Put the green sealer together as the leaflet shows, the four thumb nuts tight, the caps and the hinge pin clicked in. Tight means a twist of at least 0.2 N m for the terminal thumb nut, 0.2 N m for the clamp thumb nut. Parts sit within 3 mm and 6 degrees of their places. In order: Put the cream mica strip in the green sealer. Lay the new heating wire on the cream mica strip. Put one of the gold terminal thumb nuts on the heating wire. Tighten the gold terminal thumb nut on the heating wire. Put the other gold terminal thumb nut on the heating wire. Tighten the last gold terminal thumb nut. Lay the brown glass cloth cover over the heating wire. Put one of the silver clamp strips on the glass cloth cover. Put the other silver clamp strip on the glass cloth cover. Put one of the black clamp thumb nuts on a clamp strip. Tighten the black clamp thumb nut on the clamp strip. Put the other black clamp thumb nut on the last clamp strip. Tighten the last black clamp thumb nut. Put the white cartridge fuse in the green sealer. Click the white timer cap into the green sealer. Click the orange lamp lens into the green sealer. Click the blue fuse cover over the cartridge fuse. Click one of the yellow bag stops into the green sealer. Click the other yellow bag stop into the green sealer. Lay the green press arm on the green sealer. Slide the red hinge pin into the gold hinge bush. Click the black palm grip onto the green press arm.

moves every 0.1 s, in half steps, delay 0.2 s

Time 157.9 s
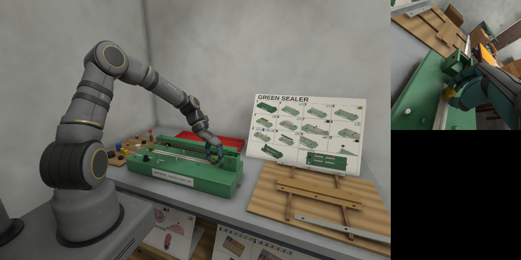C520 R512583415500600499570499429013t505526603i521553605m505551604e440496390

R505498509501520502500
R505498509503556501500t515518494i497486495m499494497
R505500509503570501500
R505500509502554499500
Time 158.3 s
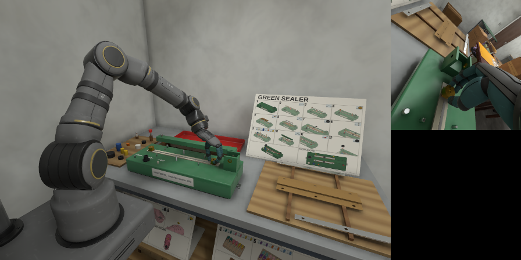C520 R512583415500600499568499427012t507527603i520553605m506550604e440497390

Rt508516494i499489496m500494497
hold
hold
Rt510516495i498486496m500492498
